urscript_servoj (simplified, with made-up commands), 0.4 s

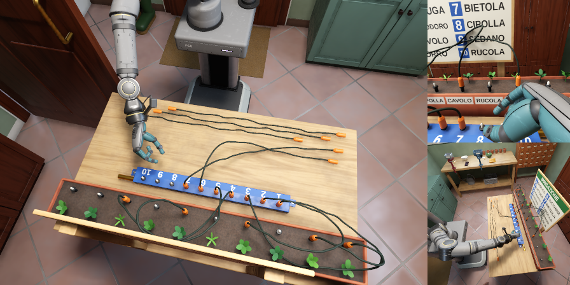R joints 48 64 52 81 21 10 -21, 673 -10 129, 25 70 -67, 95 -30 4, 12, tips 13 22 105, 13 57 106, 5 36 62. Torso joints 577. Base. Camera 930 255 892, -40 -12 -91, -21 98 -4
servoj([0.8356, 1.1234, 0.9081, 1.4135, 0.3658, 0.1771, -0.3709])
rq_move(218)
set_thumb([0.013, 0.022, 0.105])
set_index([0.013, 0.057, 0.106])
set_middle([0.005, 0.036, 0.062])
set_torso([0.577])
set_base([0.000, 0.000, 0.0000])

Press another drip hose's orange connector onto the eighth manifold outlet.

servoj([0.8552, 0.7279, 0.7219, 1.6276, 0.2892, 0.2509, -0.3164])
rq_move(219)
set_thumb([0.013, 0.023, 0.105])
set_base([0.000, 0.000, -0.0001])
